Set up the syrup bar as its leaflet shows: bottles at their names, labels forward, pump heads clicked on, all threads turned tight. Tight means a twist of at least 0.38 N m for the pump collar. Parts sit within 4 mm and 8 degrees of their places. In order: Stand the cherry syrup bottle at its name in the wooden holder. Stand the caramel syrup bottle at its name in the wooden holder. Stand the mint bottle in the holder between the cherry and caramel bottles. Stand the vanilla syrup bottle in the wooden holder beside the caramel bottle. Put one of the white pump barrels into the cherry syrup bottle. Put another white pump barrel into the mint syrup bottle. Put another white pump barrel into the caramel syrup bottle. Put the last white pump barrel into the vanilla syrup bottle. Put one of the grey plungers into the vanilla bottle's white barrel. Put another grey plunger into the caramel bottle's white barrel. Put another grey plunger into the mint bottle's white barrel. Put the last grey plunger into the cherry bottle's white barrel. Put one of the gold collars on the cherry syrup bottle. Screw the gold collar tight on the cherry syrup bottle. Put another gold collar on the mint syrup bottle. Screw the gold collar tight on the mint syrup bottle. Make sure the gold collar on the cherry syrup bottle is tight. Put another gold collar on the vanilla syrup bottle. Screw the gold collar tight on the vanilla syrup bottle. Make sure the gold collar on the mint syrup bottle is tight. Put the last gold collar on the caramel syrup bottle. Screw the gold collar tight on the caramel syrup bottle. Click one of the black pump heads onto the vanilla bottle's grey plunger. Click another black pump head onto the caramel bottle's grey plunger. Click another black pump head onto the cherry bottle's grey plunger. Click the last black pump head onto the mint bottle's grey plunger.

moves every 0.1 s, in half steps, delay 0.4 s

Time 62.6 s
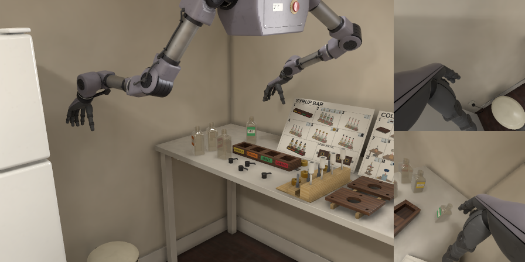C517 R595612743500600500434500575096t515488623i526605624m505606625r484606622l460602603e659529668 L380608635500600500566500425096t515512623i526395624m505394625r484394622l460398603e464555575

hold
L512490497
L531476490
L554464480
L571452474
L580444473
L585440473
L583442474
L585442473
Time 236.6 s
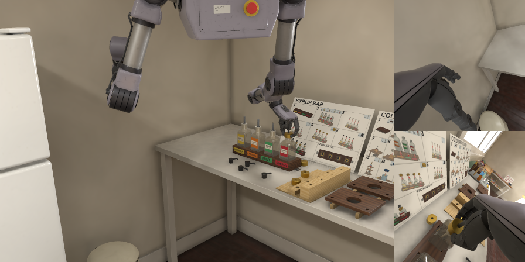C517 R599635672500600501572501430030t515524624i522569625m505568624r488543555l472540551e576564611 L422576656500600500519500402096t515512623i526395624m505394625r484394622l460398603e438563559

Rt503518496i499489498m500494498
Rt502512497i499492498m500495498
Rt500503499i500498499m500499499
R500500500t500499500i500501500m500501500
R500500500500498500500
R500500500500494500500i500501500m500501500
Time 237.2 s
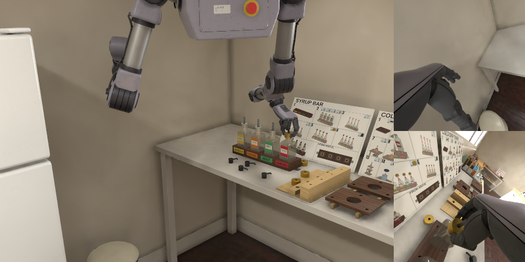C517 R599635672500600500566500425031t515523624i523570626m505569625r488543555l472540551e576564614 L422576656500600500519500402096t515512623i526395624m505394625r484394622l460398603e438563559

R500500500500488500500t501500500i500501500m500501500
R500500500500480500500t500497500i500504500m500504500
R500500500500462500500t500494500i501506500m500507500r500498504l500499503
R500500500500444500500t500495500i500504500r500499505l500499504
R499502498500426500500t500498500i500501500m500502500r500499505l500499504
R499500498502412499500r500499505l500499505
R501500497502408499500r500499505
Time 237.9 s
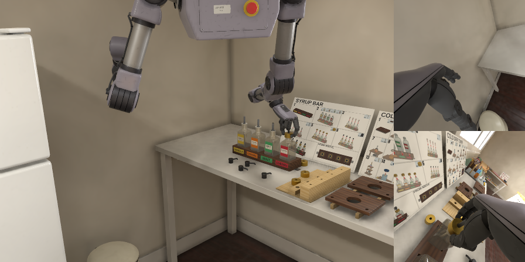C517 R599635672500600500575500433038t515521624i523574626m505573625r488543556l472540551e575565610 L422576656500600500519500402096t515512623i526395624m505394625r484394622l460398603e438563559

R499500498502406499500r500499504l500499503
R500500500502404499500l500499502
R500500500502406499500r500499501
R502500499501406502500
R500500500501412502500
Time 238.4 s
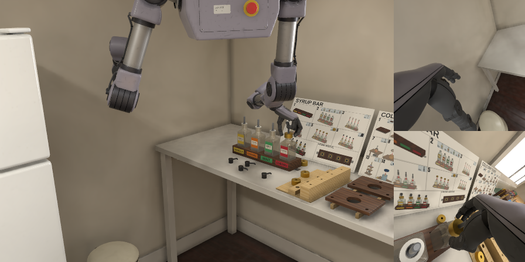C517 R599635672500600500600500491044t515517624i523577626m505576625r489541563l473538558e575568595 L422576656500600500519500402096t515512623i526395624m505394625r484394622l460398603e437563559

R500500500503424501500
R500500500503444501500
R500500500501470502500
hold
hold
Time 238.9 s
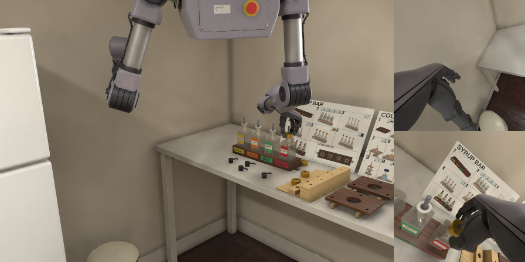C517 R599635672500600499573501569044t515517624i523577626m505576625r489540566l473537559e584567576 L422576656500600500519500402096t515512623i526395624m505394625r484394622l460398603e437563559

hold
hold
Ri500498499
Rt500504500i500495499m500496500
Rt500507500i499492500m500492500
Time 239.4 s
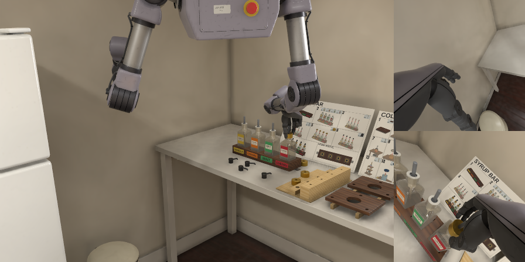C517 R599635672500600500553500585044t515517624i523577626m505576625r489540566l473537559e589566572 L422576656500600500519500402096t515512623i526395624m505394625r484394622l460398603e438563559

R500500500500502500500t500510500i499490500m500490500
R500500500500508500500t500503500i500499500m500499500
R500500500500514500500t501516496i500495498m500495497r500500498l500500498
R500500500500530500500t503530490i499488496m500489495r500500497
R500500500500550500500t504535487i499483495m500484494r500500497l500500497
R499500503500578500500t504529490i499484496m500486495r500500497
R499500503500598500500t505533488i498481495m500482494r500500497l500500498
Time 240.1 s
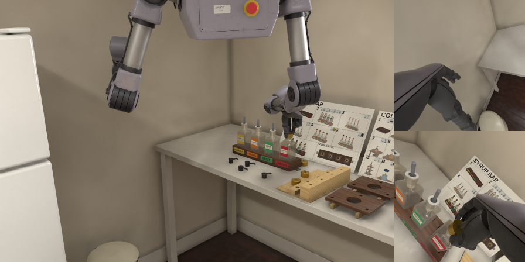C517 R599635672500600500556500583033t515522625i523570625m505570625r489540566l473537559e588566572 L422576656500600500519500402096t515512623i526395624m505394625r484394622l460398603e438563559

R499500503499608498500t505535486i498480494m500482493r500500497l500500498
R500500500499608498500r500501497l500500498
R500500500499592498500r500501497l500500498
R500498500497572499500
R502498499498560501500t507536485r500501498l500501498
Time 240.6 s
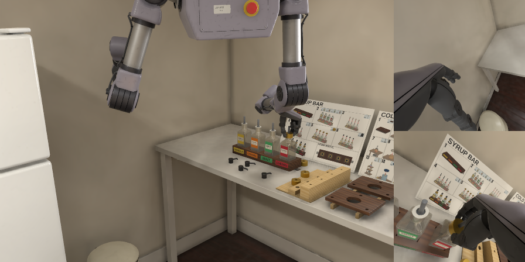C517 R599635672499600501594501533029t514525624i522569625m505569625r489540561l473537556e577568586 L422576656500600500519500402096t515512623i526395624m505394625r484394622l460398603e438563559

R502498499498554501500
R500498500498550501500t510535486i499483494r500501499
R500498500498548501500
R501500497498546501500t512534487i499484495m500482493r500501499l500501499
R498500497498540501500
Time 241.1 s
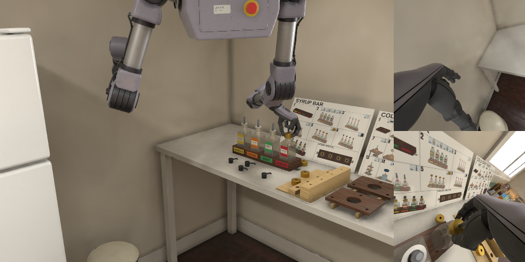C517 R599635672500600501593501463029t511525624i522568625m505569625r488542557l473538553e574566603 L422576656500600500519500402096t515512623i526395624m505394625r484394622l460398603e438563559

R497498495498526501500i499487496l500501499
Rt513533487m500482493l500501499
hold
Rt514532488m500483493
Rt511525493i499491498m500487496
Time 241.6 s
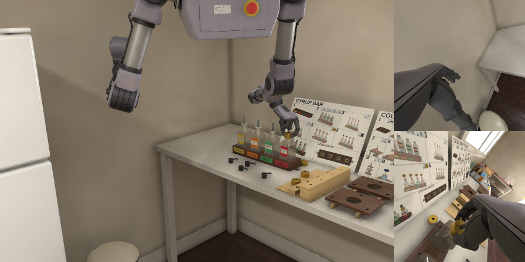C517 R600635673500600501573500431029t510525624i522566624m505570625r488543555l472539551e576564612 L423576656500600500519500402096t515512623i526395624m505394625r484394622l460398603e438563559

Rt503509499i500497500m500495499
R496496498500502500500t498500500i500500499m500501500
R496498498500498500500t499500500i500500499
R499498498500492500500t500500499i500501499
R500498500500476500500t500500499i500501500m500501500
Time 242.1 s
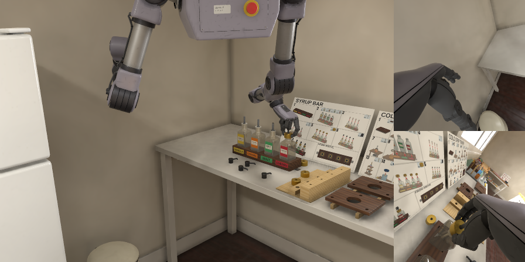C517 R600635672500600500572500431029t512525624i522567625m505570625r488543555l472540551e576564612 L422576656500600500519500402096t515512623i526395624m505394625r484394622l460398603e438563559

R500500500500456500500t500498499i500503500m500503500
R499502498500438500500t501493500i501507501m500507500r500499503l500499503
R499500498500434500500t504490500i501510501m500508500r500499505l500499504
R499500498500456500500t504494501i501507501m500505500r500499506l500499504
R500500500500482500500t503499500m500501500r500499506l500499505
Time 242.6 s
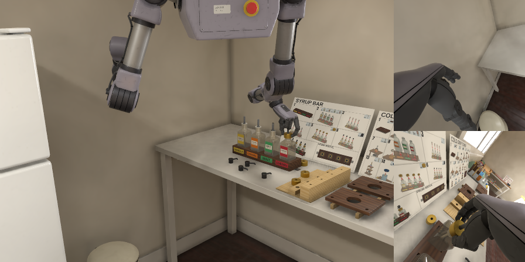C517 R599634672500600500577500436034t510522624i522569624m505572625r488543555l472540551e575565610 L422576656500600500519500402096t515512623i526395624m505394625r484394622l460398603e438563559

Ri500499500m500498500r500499505l500499504
Rt501502500i500499500r500499504l500499504
Rm500499500r500499502
hold
R500488500t500497500i500504500m500504500
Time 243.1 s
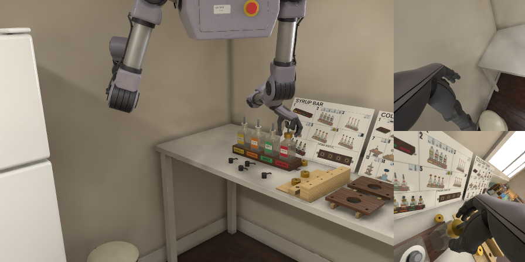C517 R599634672500600500596500473050t514514624i523579625m505580625r489541563l473538557e574567600 L422576656500600500519500402096t515512623i526395624m505394625r484394622l460398603e438563559

R500468500t500496500
R500446500500496500500
R502432499500488500500
R506436501500468500500i500501500
R514454503500438500500
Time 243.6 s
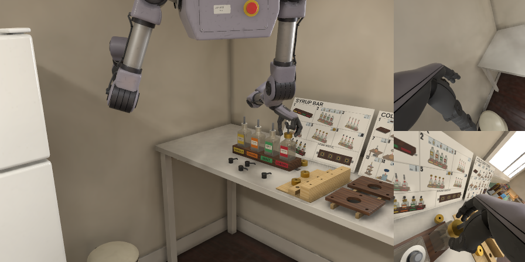C517 R599633672500600500596500473051t515514624i523580625m505580625r489540566l473538559e574567599 L422576656500600500519500402096t515512623i526395624m505394625r484394622l460398603e438563559

R521474503500416500500
R525488503502410499500
R528496504502408499500
R528502504502408499500
R525508503500408500500
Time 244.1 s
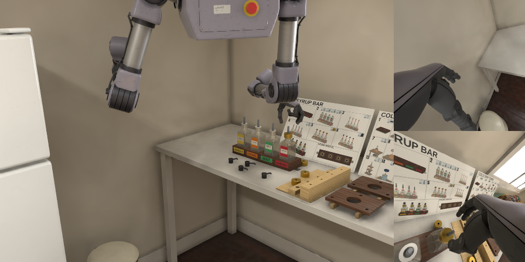C517 R600619673499600500600501497056t515511624i524582625m505582625r489540566l473538559e577568591 L422576656500600500519500402096t515512623i526395624m505394625r484394622l460398603e437563559

R519516504501408502500
R517522504501408502500
R513526501501408502500
R511530503501410502500
R511536503501414502500
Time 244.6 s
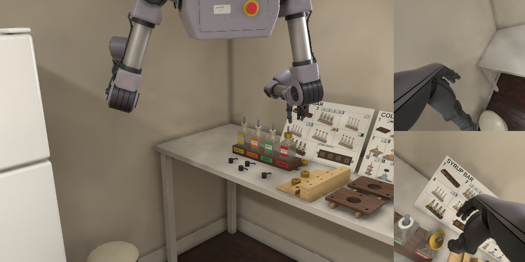C517 R607618673500600499570500572056t515511624i524582625m505582625r489540566l473538559e595565574 L422576656500600500519500402096t515512623i526395624m505394625r484394622l460398603e437563559

R515556502501436502500
R524584504502468503500
R527606505
R525608506
R524604504500500500500
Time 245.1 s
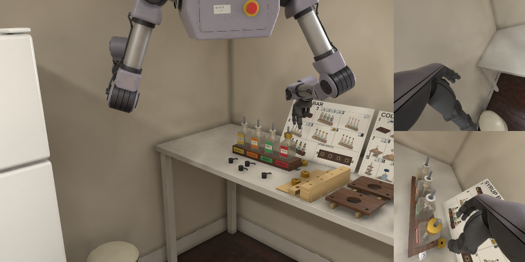C517 R610627674501600500489501599056t515511624i524582625m505582625r489540566l473538559e618556573 L422576656500600500519500402096t515512623i526395624m505394625r484394622l460398603e437563559

R523594502
R517576501
R508558502
R504534502
R500516500
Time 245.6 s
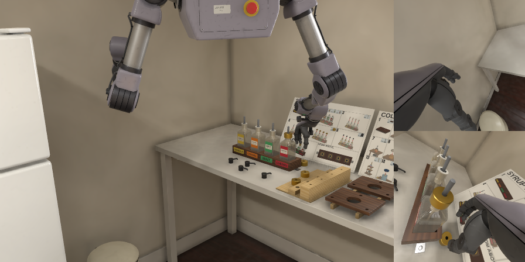C517 R616651675499600500481500598056t515511624i524582625m505582625r489540566l473538559e612561583 L422576656500600500519500402096t515512623i526395624m505394625r484394622l460398603e438563559

R502504499
hold
hold
hold
R500516500t500502500i500498500m500498500
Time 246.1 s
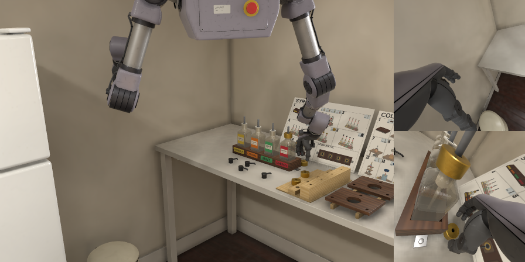C517 R619664675499600500481500598056t515511624i524582625m505582625r489540566l473538559e607562594 L422576656500600500519500402096t515512623i526395624m505394625r484394622l460398603e438563559

R498530501t500506500i500495500m500495500
R499534503m500495500
R500528500t500505500i500495500m500495500
R502516499t500504500i500495500m500495500
R500506500i500495500m500495500
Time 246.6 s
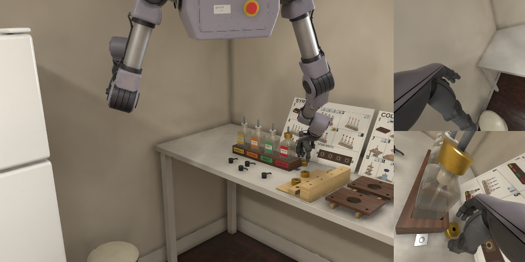C517 R619666675500600500481500598054t515512624i524581625m505581625r489540566l473538559e607562595 L422576656500600500519500402096t515512623i526395624m505394625r484394622l460398603e438563559

Rt500503500i500495500m500495500
Rt500503500i500495500m500495500
Rt500504500i500495500m500495500
Rt500504500i500495500m500495500
Rt500499500i500497500m500500499
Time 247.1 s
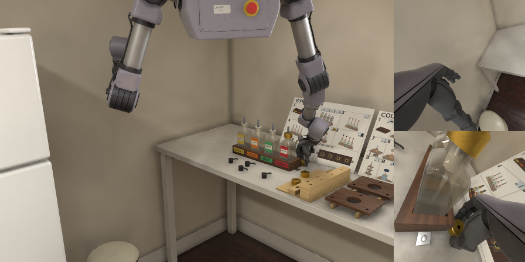C517 R618671676500600500481500598039t515519624i523573625m505573625r489540566l473538559e605562602 L422576656500600500519500402096t515512623i526395624m505394625r484394622l460398603e438563559

Rt501510498i500495499m500495498r500500499l500500499
Rt502522495i499491497m500491496r500500497l500500497
Rt503530491i499487496m500487495
Rr500500497l500500497
Ri499485496m500486495r500500497l500500498
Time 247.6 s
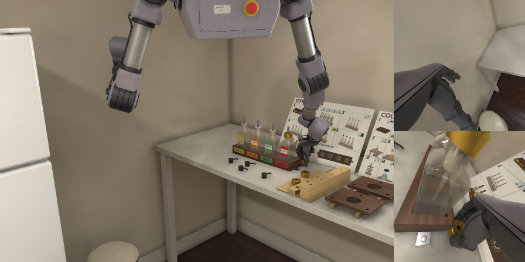C517 R618671676500600500481500598033t515520624i522568626m505569625r489540566l473538559e605562603 L422576656500600500519500402096t515512623i526395624m505394625r484394622l460398603e438563559

R500496500l500500498
R498472501r500500497l500500498
R494444502
R484416505r500501497l500501498
R475400509
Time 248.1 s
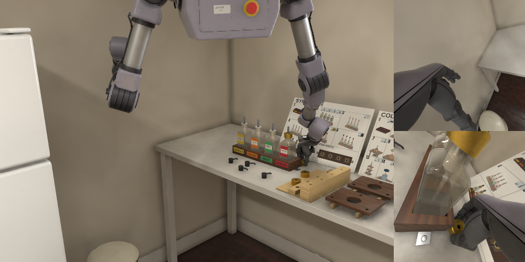C517 R618671676500600500481500598029t515523624i522568625m505568625r489540561l473538555e605562603 L422576656500600500519500402096t515512623i526395624m505394625r484394622l460398603e438563559

R468390513
R465390512r500501499l500501498
R460392516
R457400518500496500500
R452418518500480500500r500501499l500501500
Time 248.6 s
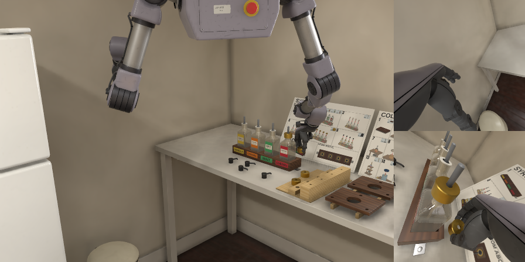C517 R615652677500600500481500598029t515523624i522568625m505568625r488541557l473539553e609562587 L422576656500600500519500402096t515512623i526395624m505394625r484394622l460398603e437563559

R457438518500460500500
R464458513498440501500
R471470511498430501500
R474476512499424503500
R474480512499422503500
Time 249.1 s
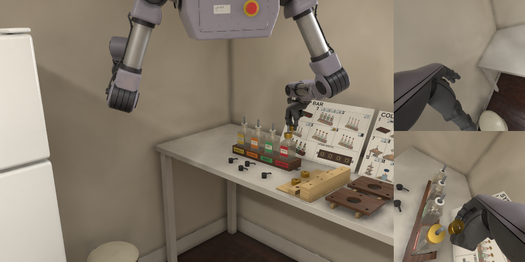C517 R604627681501600500472500596029t515523624i522568625m505568625r488542556l472540551e614559579 L422576656500600500519500402096t515512623i526395624m505394625r484394622l460398603e437563559

R476482510499422503500
R476484510499422503500
R476484510498424501500
R474486512498422501500
R472486513498424501500
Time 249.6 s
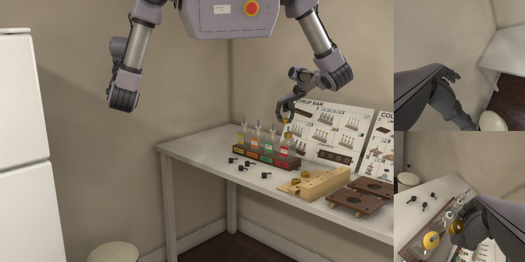C517 R596620684501600500416500554029t515523624i522568625m505568625r488543556l472540551e621556594 L422576656500600500519500402096t515512623i526395624m505394625r484394622l460398603e438563559

R472484513498422501500
R470484512500422500500
R469486510498426501500
R473498510498436501500
R482512509498452501500
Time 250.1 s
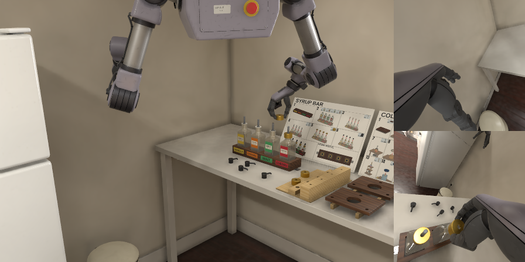C517 R590617686500600500400500495029t515523624i522568625m505568625r488543556l472540551e613556609 L422576656500600500519500402096t515512623i526395624m505394625r484394622l460398603e438563559

R490512504500474500500
R496504500
R499500498499498498500
hold
hold
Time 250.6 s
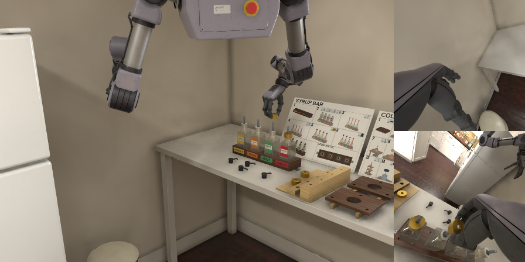C517 R584616688499600500417499444029t515523624i522568625m505568625r488543556l472540551e597556626 L422576656500600500519500402096t515512623i526395624m505394625r484394622l460398603e438563559

R500516500
R500532500
R499534498
R500526500
R500524500
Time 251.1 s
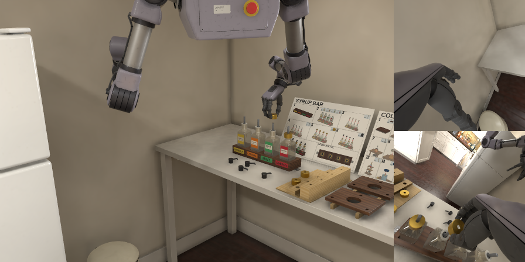C517 R584617688500600500418500443029t515523624i522568625m505568625r488543556l472540551e595555628 L422576656500600500519500402096t515512623i526395624m505394625r484394622l460398603e438563559

R500524500
R500524500
R500524500
R500524500
R500524500
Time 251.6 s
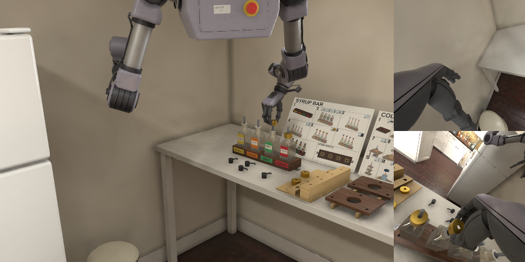C517 R584625688500600500418500443029t515523624i522568625m505568625r488543556l472540551e592555630 L422576656500600500519500402096t515512623i526395624m505394625r484394622l460398603e438563559

R500522500
R500518500
R500510500
hold
hold
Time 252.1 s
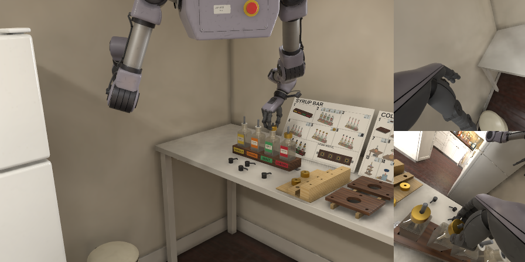C517 R584631688500600500418500443029t515523624i522568625m505568625r488543556l472540551e590553633 L422576656500600500519500402096t515512623i526395624m505394625r484394622l460398603e438563559

R500502500
R500502500500506500500t502525493i499486496m500488497
R500502500500526500500t501523493i499487496m500489497
R500502500500552500500t502521494i499488496m500490497
R500504500502578499500t502519495i499489497m500490497
R499504498502598499500t503518495i499490497m500491497
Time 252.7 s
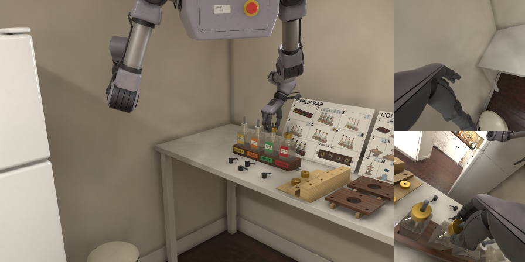C517 R584633688500600500418500443029t515523624i522568625m505568625r488543556l472540551e590553634 L422576656500600500519500402096t515512623i526395624m505394625r484394622l460398603e438563559

R499504498501606502500t503519495
R499504498501608502500t503520495i499489497m500490497
R500504500503604501500t503524494i499488497m500489497
R497504499503604501500t504527492i499486496m500488496
R497504499503606501500
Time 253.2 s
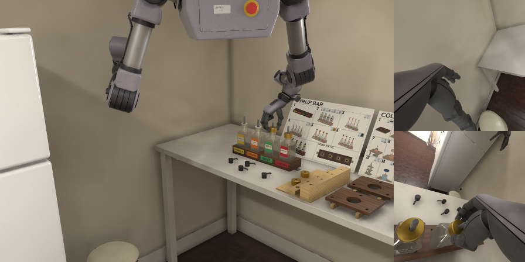C517 R584633688501600500400501501030t514523624i522567625m505568625r488543556l472540551e601560613 L422576656500600500519500402096t515512623i526395624m505394625r484394622l460398603e437563559

R500502500503606501500t504526492i499487496
R500502500502606499500
R498502501502606499500
R498502501502606499500t504525493
R498502501502608499500
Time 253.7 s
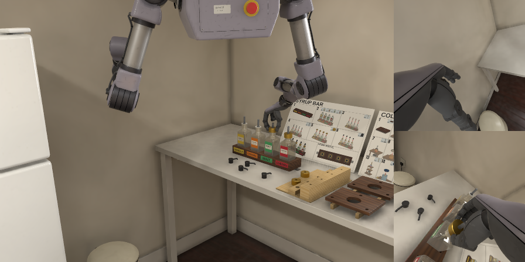C517 R583633689500600499435501576029t514523624i522567625m505567625r488543556l472540551e600565594 L422576656500600500519500402096t515512623i526395624m505394625r484394622l460398603e437563559

R498502501501608497500t503524494i499488497m500489497
R498502501499606498500t503523494m500490497
R499502503500606500500t504522494i499489497
R501502502501608497500t504521495m500490497
R500502500501608497500t504520495i499490497
